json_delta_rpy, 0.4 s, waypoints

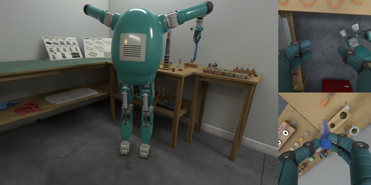R 476 -502 1052, 0 -1 -100, 94 33 0, 13, tips 0 -16 144, 12 12 145, -12 16 146. L 377 278 981, 1 1 -100, -48 -87 -1, 50, tips 0 34 146, 12 -33 147, -12 -33 147. Base. Camera -1317 -253 1074, 93 17 -32, 19 -98 3

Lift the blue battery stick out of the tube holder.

{"right": {"position": {"x": -94.9, "y": 27.0, "z": 30.0}, "rotation": {"roll": 0.3, "pitch": 0.4, "yaw": 0.0}, "grip": 0.00, "thumb": {"thumb_x": 0.0, "thumb_y": 23.6, "thumb_z": -11.8}, "index": {"index_x": 0.0, "index_y": -16.7, "index_z": -7.8}, "middle": {"middle_x": 0.0, "middle_y": -21.8, "middle_z": -9.1}}, "left": {"position": {"x": -0.3, "y": 0.1, "z": 0.2}, "grip": 0.40, "thumb": {"thumb_x": 0.0, "thumb_y": 0.3, "thumb_z": 0.0}, "index": {"index_x": 0.0, "index_y": -0.2, "index_z": 0.0}, "middle": {"middle_x": 0.0, "middle_y": -0.2, "middle_z": 0.0}}, "base": {"forward": -0.1, "left": 0.2, "turn_left": 0.0}}
